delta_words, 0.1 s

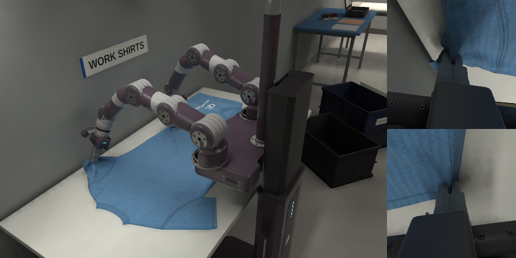R -145 879 1563, -4 100 2, -83 -4 55, 4. L -488 845 1211, -38 90 -22, 60 5 -80, 4. Base. Camera 904, -2 50 86, 100 4 0

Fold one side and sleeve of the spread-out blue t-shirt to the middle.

R right 3 up 7 near 3 tipaway 1 tipleft 1 open 2 L right 9 up 20 near 6 ccw 3 tipleft 1 open 1
